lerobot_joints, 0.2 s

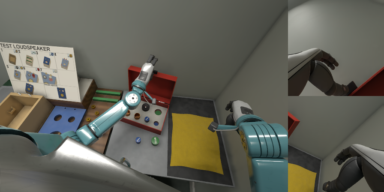R joints 12 14 -27 132 -13 -91 33, 440 -164 283, 25 -3 -97, 96 -10 25, 65, tips 15 7 124, 21 87 126, 4 87 125. L joints 12 14 -23 92 86 25 -73, 593 191 290, 91 2 -41, -41 0 -91, 59, tips 15 -9 124, 22 -84 126, 4 -84 126. Torso joints 410. Base. Head 24 53. Camera 106 30 719, 56 24 -80, 40 -92 0
{"right_j1.pos": 11.9, "right_j2.pos": 13.8, "right_j3.pos": -26.5, "right_j4.pos": 132.2, "right_j5.pos": -12.6, "right_j6.pos": -90.6, "right_j7.pos": 32.5, "right_grip.pos": 68, "right_thumb_x.pos": 15.2, "right_thumb_y.pos": 7.1, "right_thumb_z.pos": 124.4, "right_index_x.pos": 21.1, "right_index_y.pos": 87.1, "right_index_z.pos": 125.6, "right_middle_x.pos": 4.1, "right_middle_y.pos": 86.9, "right_middle_z.pos": 125.1, "left_j1.pos": 12.0, "left_j2.pos": 14.0, "left_j3.pos": -23.0, "left_j4.pos": 91.9, "left_j5.pos": 85.7, "left_j6.pos": 25.2, "left_j7.pos": -73.5, "left_grip.pos": 62, "left_thumb_x.pos": 15.1, "left_thumb_y.pos": -9.4, "left_thumb_z.pos": 124.4, "left_index_x.pos": 21.6, "left_index_y.pos": -83.9, "left_index_z.pos": 125.8, "left_middle_x.pos": 4.5, "left_middle_y.pos": -83.8, "left_middle_z.pos": 125.6, "t1.pos": 410.1, "forward.pos": 0.0, "left.pos": 0.0, "turn_left.pos": 0.0, "pan.pos": 23.6, "tilt.pos": 52.6}

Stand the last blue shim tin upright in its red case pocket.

{"right_j1.pos": 11.8, "right_j2.pos": 13.9, "right_j3.pos": -26.6, "right_j4.pos": 132.1, "right_j5.pos": -12.6, "right_j6.pos": -90.5, "right_j7.pos": 32.6, "right_grip.pos": 68, "right_thumb_x.pos": 15.4, "right_thumb_y.pos": 7.1, "right_thumb_z.pos": 124.4, "right_index_x.pos": 21.0, "right_index_y.pos": 87.0, "right_index_z.pos": 125.7, "right_middle_x.pos": 4.1, "right_middle_y.pos": 87.0, "right_middle_z.pos": 125.1, "left_j1.pos": 9.6, "left_j2.pos": 15.1, "left_j3.pos": -23.5, "left_j4.pos": 94.6, "left_j5.pos": 79.1, "left_j6.pos": 17.9, "left_j7.pos": -66.2, "left_grip.pos": 62, "left_thumb_x.pos": 14.9, "left_thumb_y.pos": -10.3, "left_thumb_z.pos": 124.6, "left_index_x.pos": 21.6, "left_index_y.pos": -84.1, "left_index_z.pos": 125.8, "left_middle_x.pos": 4.5, "left_middle_y.pos": -84.0, "left_middle_z.pos": 125.6, "t1.pos": 410.7, "forward.pos": 0.0, "left.pos": 0.1, "turn_left.pos": 0.0, "pan.pos": 23.6, "tilt.pos": 52.7}
